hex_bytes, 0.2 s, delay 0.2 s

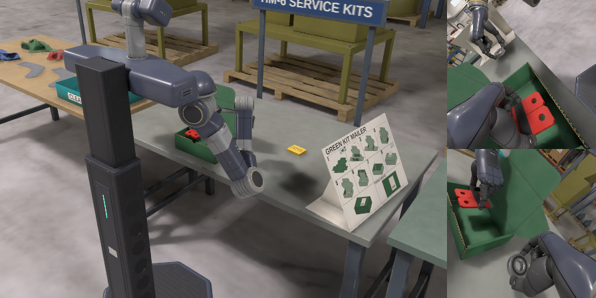R 67 824 1577, 0 100 8, 8 -8 99, 25, tips 15 19 124, 15 74 125, 6 45 63, -10 43 56, -22 42 51. L -119 871 1734, 0 100 0, -78 0 62, 46, tips 15 -6 124, 15 -88 125, 6 -45 62, -10 -43 56, -22 -41 51. Base. Camera 965, 0 49 87, 100 0 0

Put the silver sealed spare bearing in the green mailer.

8037FC7FD800800800E4D8008008008008008008008008008008008008008008008057FE960800800800AE3800800800800800800800800800800800800800800800800800800
